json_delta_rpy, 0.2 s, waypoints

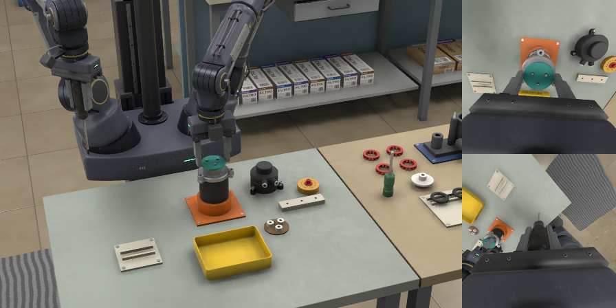R 338 -234 326, 0 0 -100, -67 -74 0, 29. L 408 67 151, 0 0 -100, 0 100 0, 63. Base. Camera 1968 -352 1146, -82 24 -52, 30 95 -2

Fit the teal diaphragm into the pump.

{"right": {"position": {"x": 0.2, "y": 0.2, "z": 0.2}, "grip": 0.17}, "left": {"position": {"x": 0.0, "y": 0.1, "z": -4.0}, "rotation": {"roll": -0.1, "pitch": -0.1, "yaw": 0.0}, "grip": 0.52}, "base": {"forward": -0.1, "left": 0.0, "turn_left": 0.0}}
